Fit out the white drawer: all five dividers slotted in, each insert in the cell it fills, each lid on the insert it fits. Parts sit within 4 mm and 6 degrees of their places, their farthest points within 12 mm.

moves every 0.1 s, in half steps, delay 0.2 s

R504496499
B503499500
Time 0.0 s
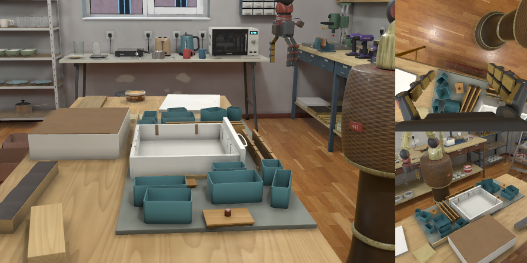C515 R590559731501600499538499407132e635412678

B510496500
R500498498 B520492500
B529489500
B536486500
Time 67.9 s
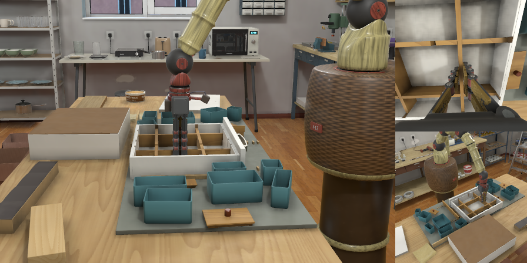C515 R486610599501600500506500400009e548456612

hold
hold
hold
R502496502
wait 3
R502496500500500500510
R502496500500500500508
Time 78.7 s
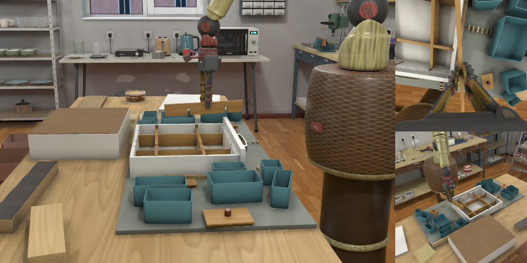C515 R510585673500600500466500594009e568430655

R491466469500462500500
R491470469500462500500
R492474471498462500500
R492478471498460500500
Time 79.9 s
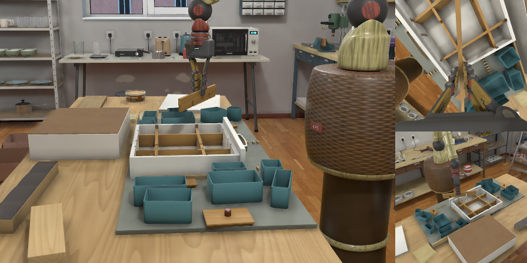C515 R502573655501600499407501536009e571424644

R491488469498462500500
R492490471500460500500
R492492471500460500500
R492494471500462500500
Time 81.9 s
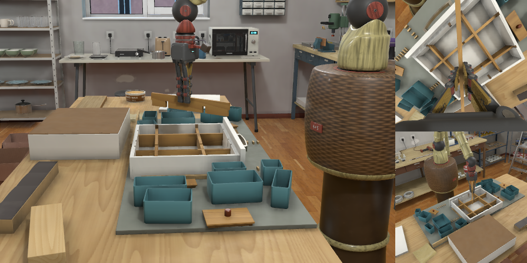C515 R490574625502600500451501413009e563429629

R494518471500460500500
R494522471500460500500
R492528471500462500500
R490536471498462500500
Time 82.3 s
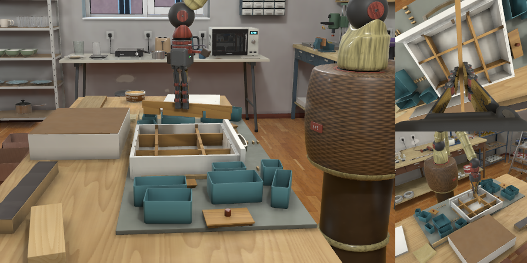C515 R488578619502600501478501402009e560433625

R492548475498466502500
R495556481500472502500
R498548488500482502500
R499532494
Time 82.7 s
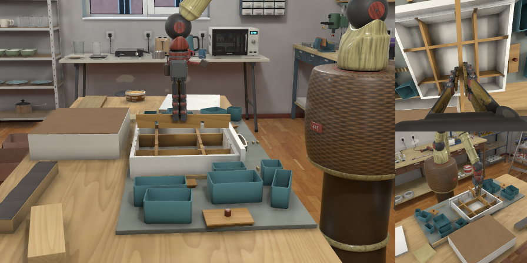C515 R486589614502600501502501400009e555440622

R502514498500498500500
hold
hold
hold
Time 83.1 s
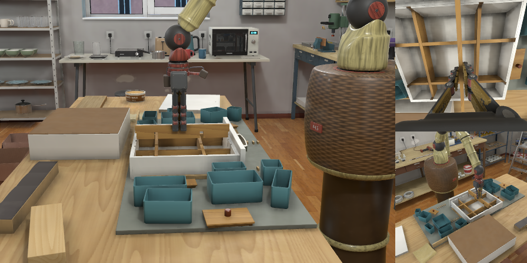C515 R486594613502600501506501400009e553443621

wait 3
R502502502
R503508504500500502500
R503518504
R502526502
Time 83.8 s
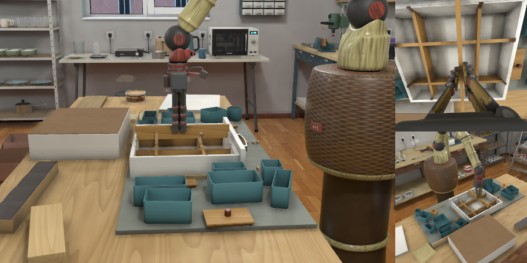C515 R486595613502600501506501400009e552444621

R502530500
R502528500
R502514500
R504502499
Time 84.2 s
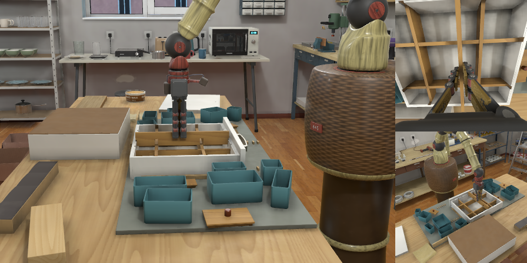C515 R485601613501600501506501400009e550449621

hold
hold
hold
hold
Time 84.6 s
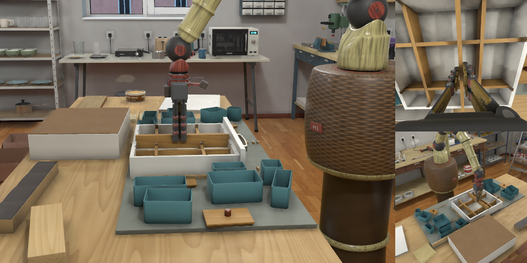C515 R486602613501600501506501400009e550449621

hold
R502504500
R502514500
R502518502
R502514502
R502506500
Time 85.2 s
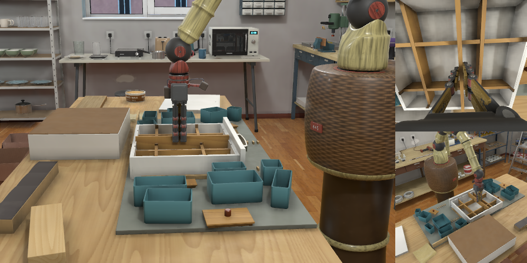C515 R486604613501600501506501400009e549451621

hold
hold
hold
hold
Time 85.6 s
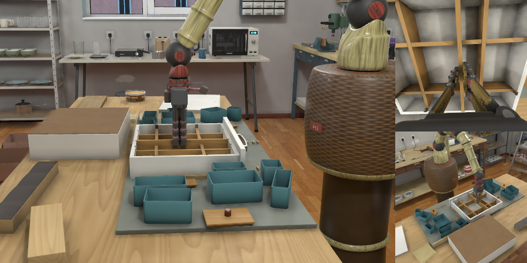C515 R486606613501600501506501400009e548452621

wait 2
R502506502
R502516502
R502522500
R502518500
R502510500
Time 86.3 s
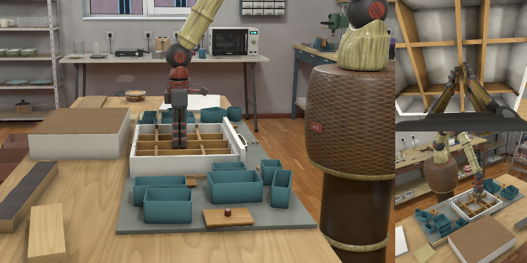C515 R486609613501600501506501400009e547454620

hold
hold
hold
hold
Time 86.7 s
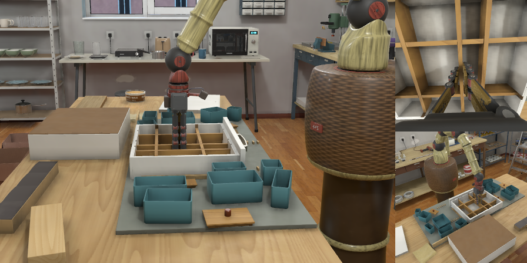C515 R485610613501600501506501400009e546455620

hold
R502496500
hold
hold
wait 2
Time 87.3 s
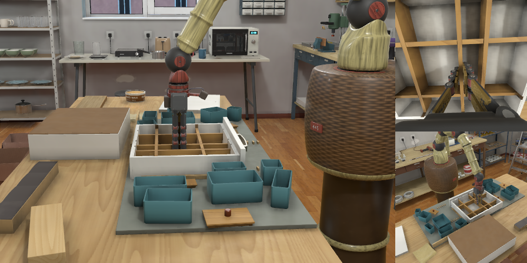C515 R485610613501600501506501400009e547455620

hold
hold
hold
R502496502500500500510
R502496500500500500508
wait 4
R504494501
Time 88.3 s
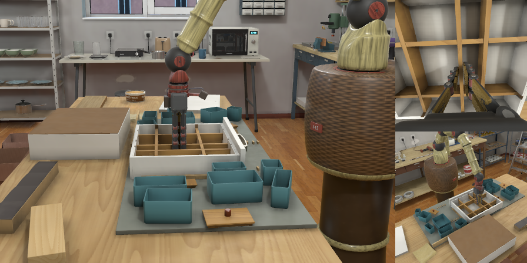C515 R485610613501600501506501400018e547455620

R504480501
R503460504
R496432515
R491416532
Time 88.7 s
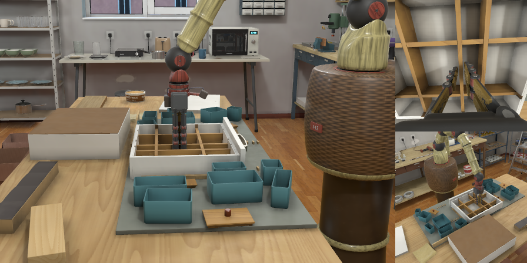C515 R486608613501600501506501400018e548452621

R479420560
R471442585498502500500
R463462601
R462474607
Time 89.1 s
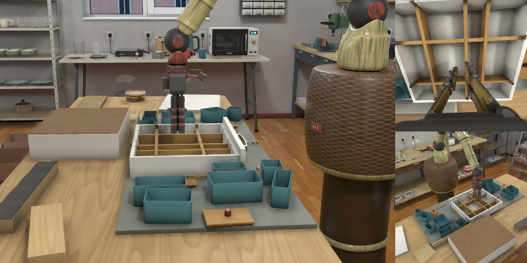C515 R483593622501600501506501400018e552444628

R462486607
R462492607502502500500
R463496605
R465502604
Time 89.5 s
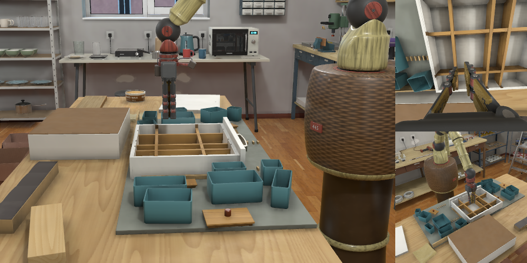C515 R474589644501600499505499400018e549446640

R463504605500502502500
R463508605
R461510605
R463514605502502500500
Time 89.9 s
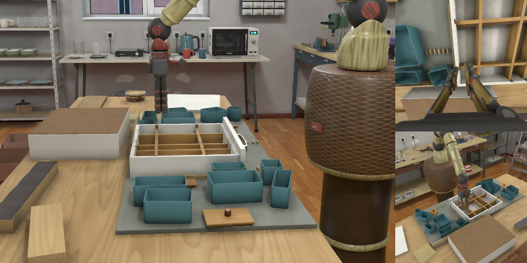C515 R466590666501600499504499400018e545454652

R463516605
R465518600
R469522590
R475522575
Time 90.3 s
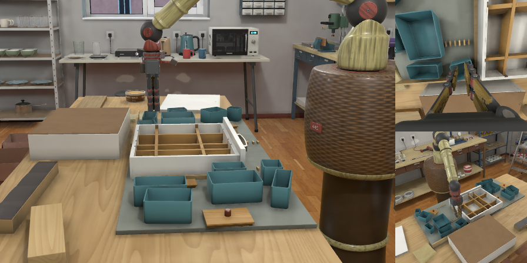C515 R458594688502600499503499400018e540467664

R484520551500502502500
R490514530
R498506510
hold
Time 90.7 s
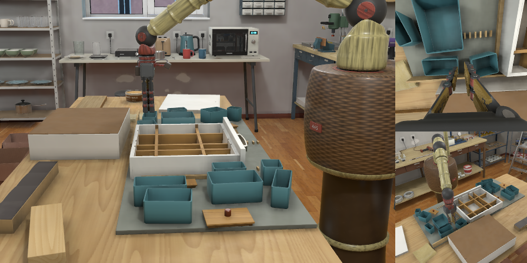C515 R452599702502600498502498400018e538478671

R504496497502500502500
hold
hold
hold
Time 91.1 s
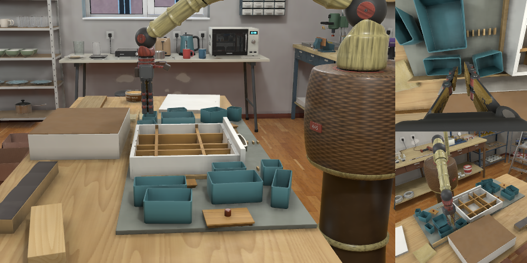C515 R452600703501600499502499400018e538478671

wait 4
R506496497
hold
hold
hold
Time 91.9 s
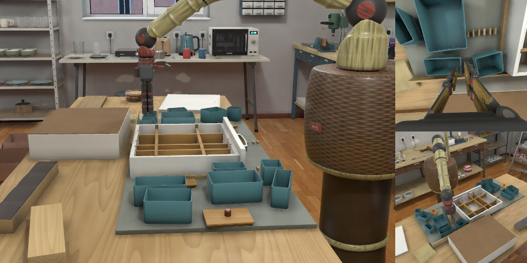C515 R452600703501600500502500400018e538478670

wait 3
R504502499
R506512501
R506522501
R504526501
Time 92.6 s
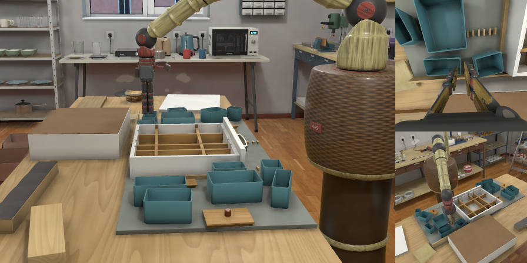C515 R452601703501600500502500400018e538479671

R504522499
R504514499
R504504497
hold
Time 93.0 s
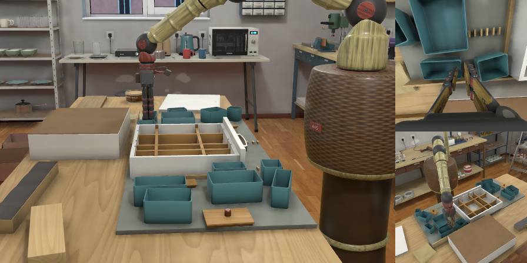C515 R453607703501600499502499400018e537483671

R502494498500500502482
hold
R504496499
hold
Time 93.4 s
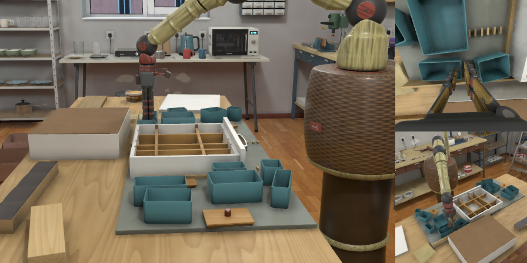C515 R453607703501600500502500400018e537483671

hold
hold
hold
hold
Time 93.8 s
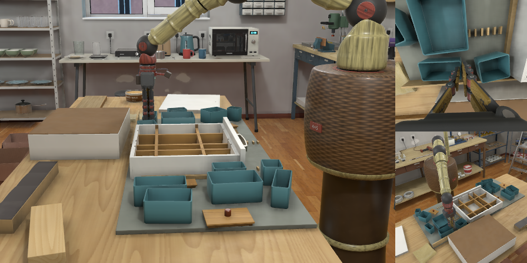C515 R453607703500600500502500400003e537483671

hold
hold
hold
hold
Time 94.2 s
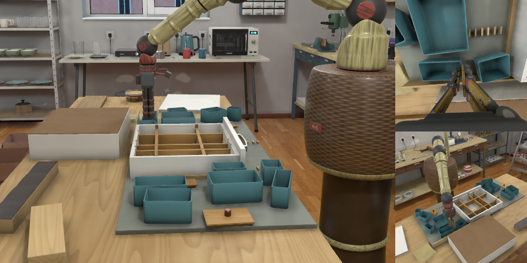C515 R453607703500600500502500400002e537483671

R504478497
R503458495
R504430483
R507414467500498500500
R507410442
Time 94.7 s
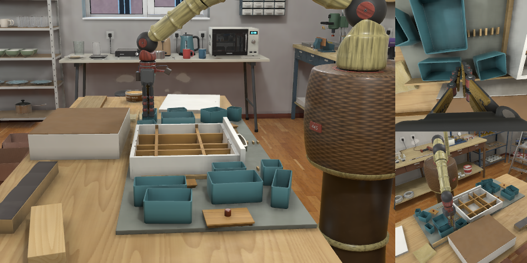C515 R453601702500600499502499400002e539477670

R508420422
R508438406
R507452400500498498500
R510468395
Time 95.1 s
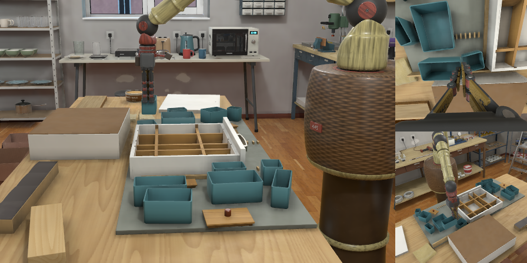C515 R454585688500600500503500400002e542461661

R510476393
R510482391500498500500
R509488389
R511494387
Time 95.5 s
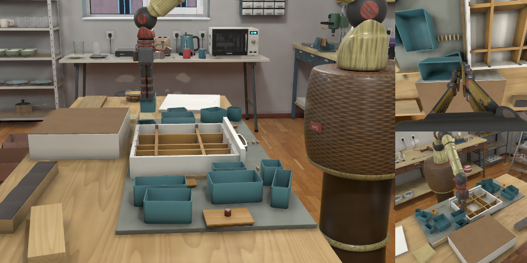C515 R455580666500600500504500400002e543454650

R509498389
R509502389500498500500
R510506391
R510512391
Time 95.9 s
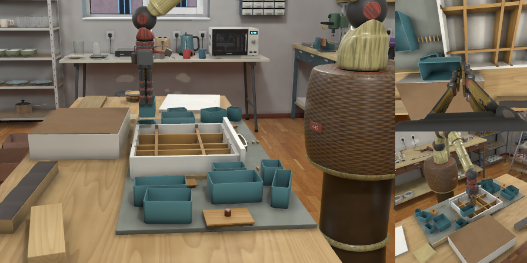C515 R456580643501600501505501400002e544451638

R510516393500498500500
R510518403
R508520420
R506518445
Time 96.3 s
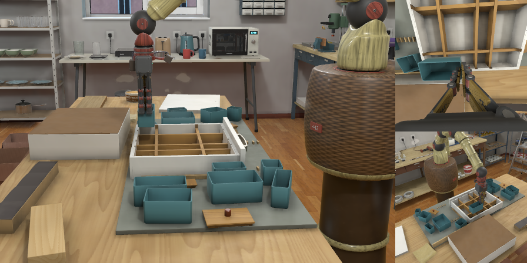C515 R457584621501600502506502400002e543453626

R503514467
R504506487
R504500497
hold
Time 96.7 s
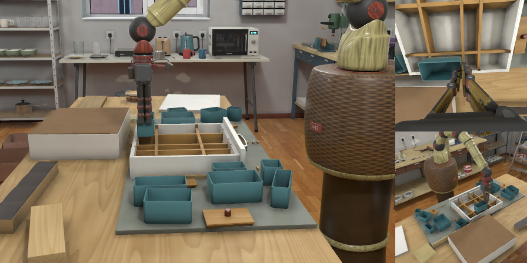C515 R458588613501600501506501400002e542455622

hold
hold
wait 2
R500496502
hold
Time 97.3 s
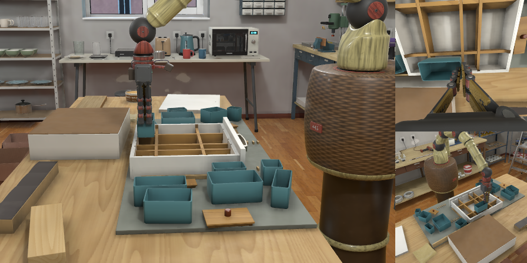C515 R458588613501600501506501400002e542455622

hold
hold
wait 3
R506500499
R508506499502500502500
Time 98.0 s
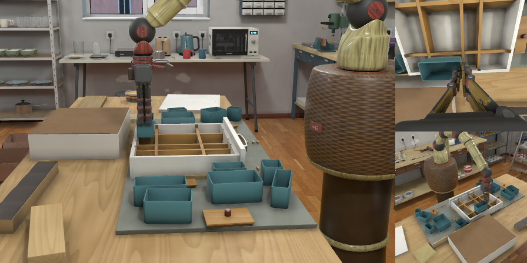C515 R458588613501600501506501400002e542455622

R506516499
R502522498
R502526500
R502522500
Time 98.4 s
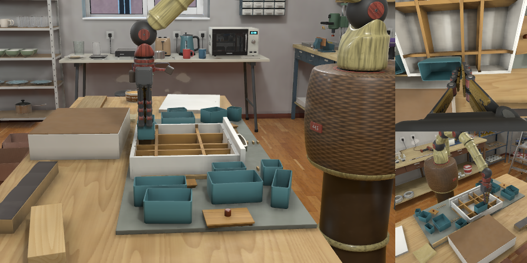C515 R458592613500600502506502400002e542457621

R504514499
R504502499
hold
hold
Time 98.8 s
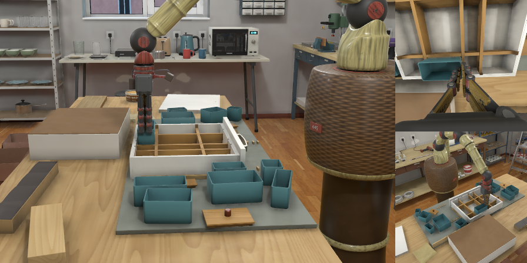C515 R458596613500600502506502400002e541460621

R502508500
R502524500
R504536499
R502536500
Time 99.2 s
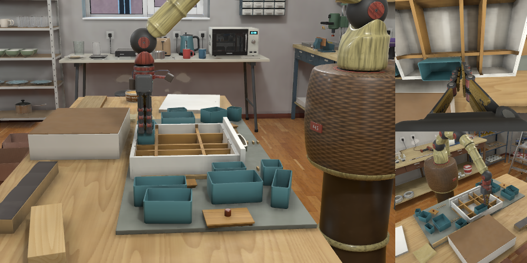C515 R458598613500600502506502400002e540462621

R502526500
R504516499
R504506499
hold
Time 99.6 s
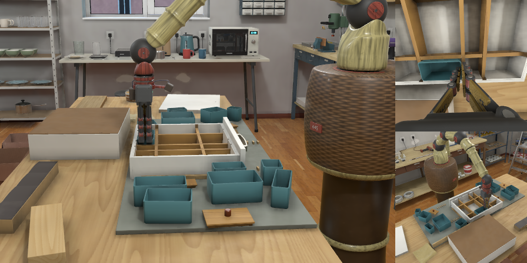C515 R458605613500600502506502400002e538466621

hold
R502496500500500500510
R504496499500500500505
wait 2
R502496500
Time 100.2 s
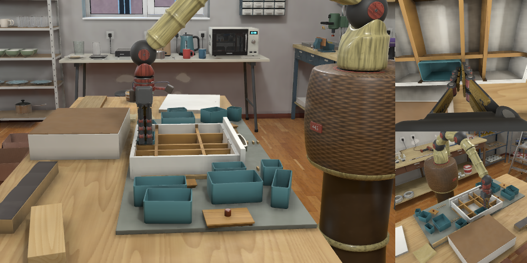C515 R458605613500600502506502400002e538466621

hold
R502488500
R504470499
R502454516500500500505
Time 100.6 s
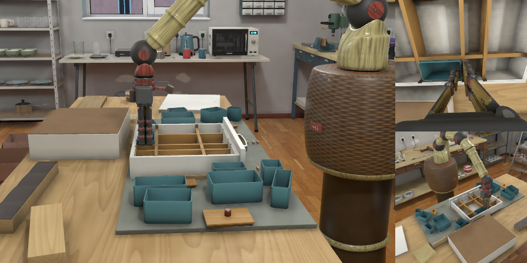C515 R458605613500600502506502400011e538466621

R499450545500496500500
R493460576500494500500
R493476598498494500500
R491488611498492498500
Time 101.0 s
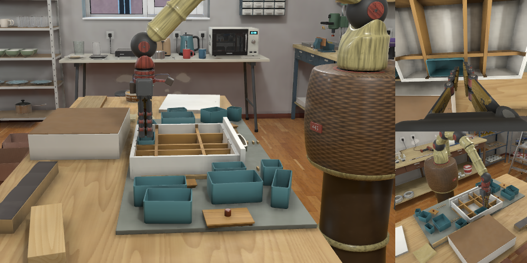C515 R457597619500600502508502400011e540460626

R489492613500492500500
R489494613500492500500
R493496610500492500500
R493498610502492500500
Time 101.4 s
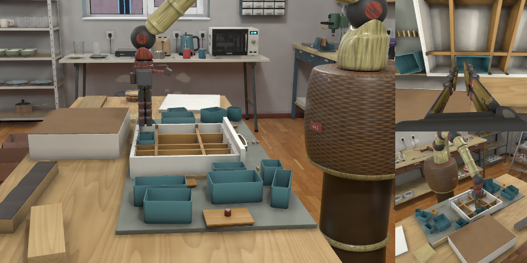C515 R455595641500600500513500401016e539461639

R493498610502492502500
R493502610500492500500
R491502613500492500500
R492506604500492500500
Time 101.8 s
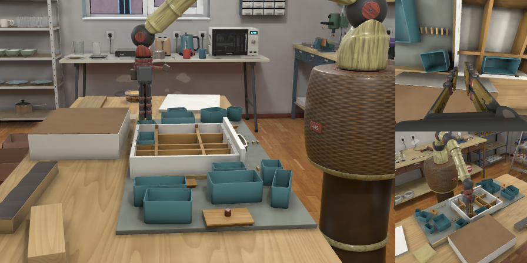C515 R453596665501600500519500402016e538465652

R494508594502494502500
R495510572502494502500
R497512547
R499508522
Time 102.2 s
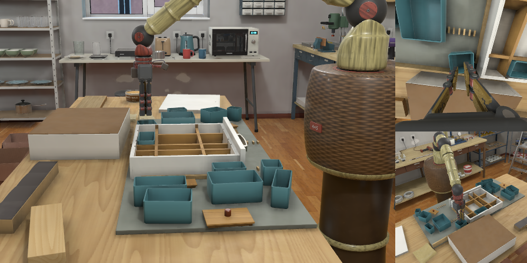C515 R451598686501600499524499403016e537473662

hold
R504496499
hold
hold
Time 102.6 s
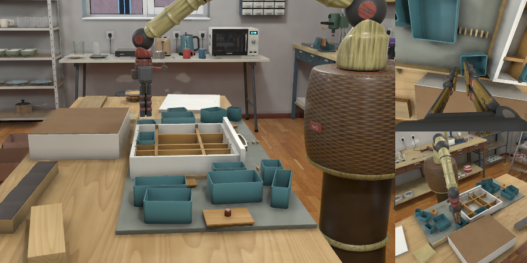C515 R450600691501600500525500403016e537475664

hold
R502506500
R504514499498498500500
R504524497
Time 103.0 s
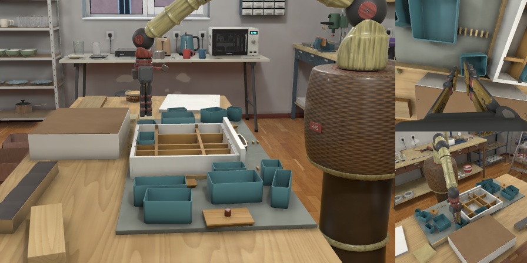C515 R450601691500600500525500403016e537476664

R502526500500500500500
R504524497
R504514497
R504504497
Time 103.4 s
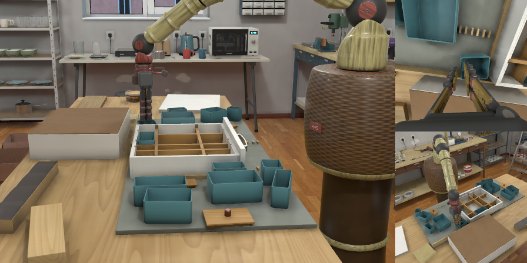C515 R450607691501600499525499403016e536480664

R504498499
hold
R504496499500500500484
hold
hold
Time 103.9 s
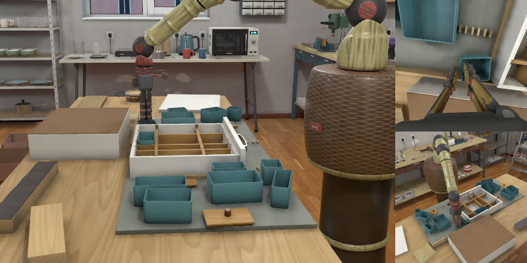C515 R450608690501600499525499403016e536481664

hold
hold
hold
hold
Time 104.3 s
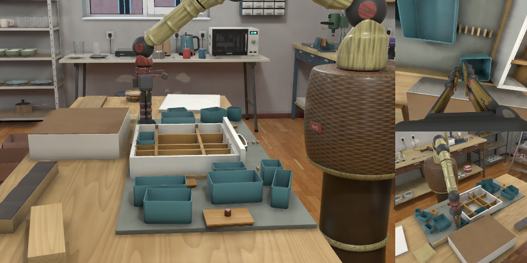C515 R450608690501600499525499403004e536481664

hold
hold
hold
hold
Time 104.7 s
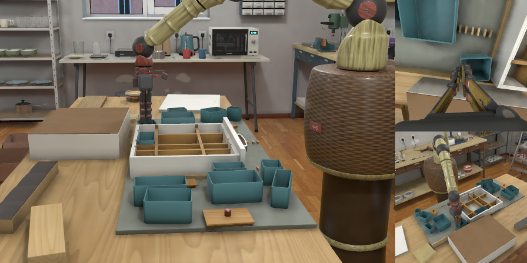C515 R450608690501600499525499403002e536481664

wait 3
R504494499
hold
hold
R504478497
R504458497
R507426495500496500500
R515408492500492500500
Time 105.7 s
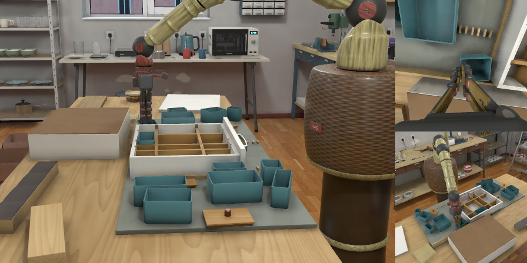C515 R450606690501600499525499403002e536478664

R528400484500482500500
R540408474500472500500
R550428468500466498500
R551448466500464498500
